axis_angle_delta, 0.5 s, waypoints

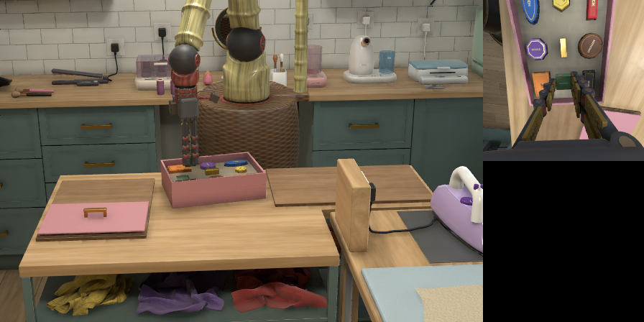R 530 -166 116, -2 1 -100, 97 25 -1, 30. Camera 2557 -10 829, -94 0 -34, 0 100 -1

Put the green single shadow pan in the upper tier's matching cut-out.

position: 0.6 -2.0 -0.1; rotation: -0.70 -0.49 0.52 0.8; gripper: 2.4
